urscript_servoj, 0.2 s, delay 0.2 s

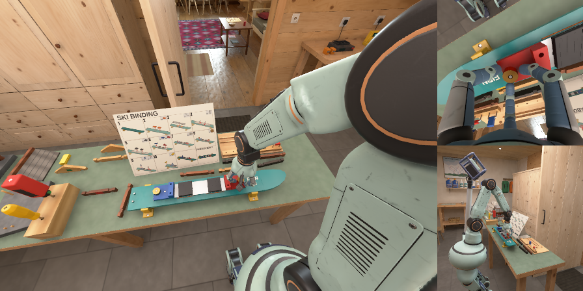R joints -11 9 135 -3 29 -21, 314 64 93, 0 0 -100, 82 58 0, 36, tips 0 -26 146, 23 13 147, -23 13 147. Torso joints 283. Base. Head -9 52. Camera 47 199 678, 61 -9 -78, -15 -99 0
servoj([-0.1978, 0.1593, 2.3484, -0.0604, 0.5080, -0.3661])
rq_move(190)
set_thumb([0.000, -0.026, 0.146])
set_index([0.023, 0.013, 0.147])
set_middle([-0.023, 0.013, 0.147])
set_torso([0.283])
set_base([0.000, 0.000, 0.0000])
set_head([-0.1501, 0.9009])

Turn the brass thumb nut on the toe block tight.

servoj([-0.1982, 0.1607, 2.3459, -0.0604, 0.5128, -1.3050])
set_index([0.023, 0.014, 0.147])
